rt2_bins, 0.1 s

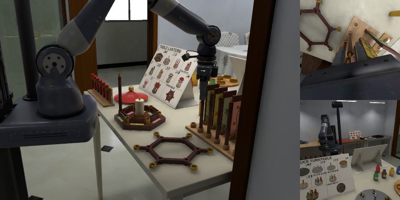R 577 30 166, -1 0 -100, 47 88 -1, 33. Base. Camera 216 -892 483, 16 93 -33, 99 -16 1

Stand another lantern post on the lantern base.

0 128 128 128 128 127 128 179 128 128 128
